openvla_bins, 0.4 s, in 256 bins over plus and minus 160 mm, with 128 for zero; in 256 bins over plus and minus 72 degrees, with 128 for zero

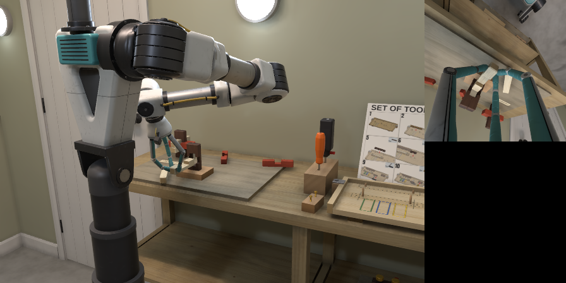R -139 92 1327, 20 81 54, -89 -7 44, 12, tips 0 -26 199, 2 5 199, -5 4 198. Base. Camera 505, -3 -97 -26

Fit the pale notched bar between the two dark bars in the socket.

137 125 143 128 127 128 50 128 128 128 128 128 128 128 128 128 128 128 128
